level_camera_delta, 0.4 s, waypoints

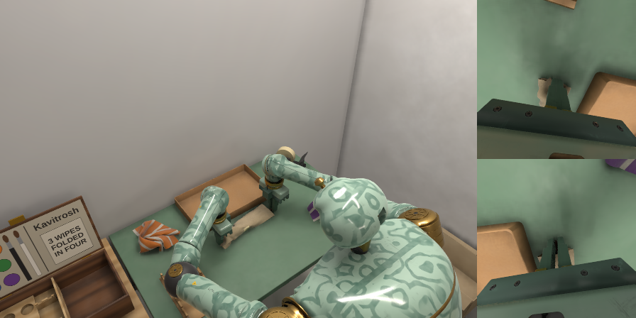R 93 1071 1006, -1 100 -1, 66 0 -75, 7. L -106 1068 851, 1 100 1, -58 -1 81, 0. Base. Camera 1087, -2 64 77, 100 4 0

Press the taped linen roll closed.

R514500512500501500496 L500500500500500500501 B500500500
